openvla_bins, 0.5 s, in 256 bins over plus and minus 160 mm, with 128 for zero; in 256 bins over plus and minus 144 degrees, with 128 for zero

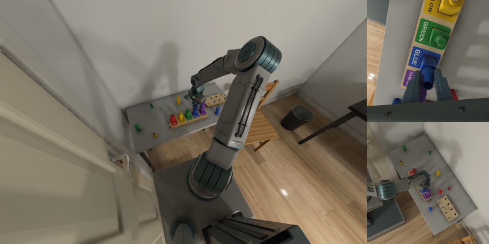R 86 -108 883, 1 57 82, -72 -57 40, 21. Base. Head -19 55. Camera 774, 0 -57 -82

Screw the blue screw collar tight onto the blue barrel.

128 128 128 129 160 174 40 128 128 128 128 128
